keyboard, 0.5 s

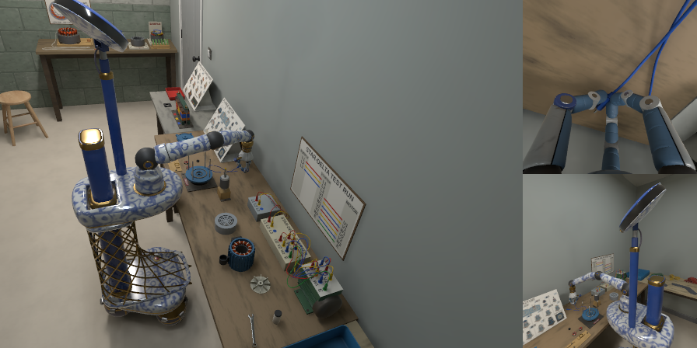R 39 1272 1760, 0 100 0, -31 0 95, 4, tips 0 -13 144, 6 6 141, -5 7 141. Base. Camera 1302, 7 59 80, 99 -11 0

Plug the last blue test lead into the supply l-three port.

> r22 x4 thumb 0 -1 2 index 2 1 2 middle -3 1 3
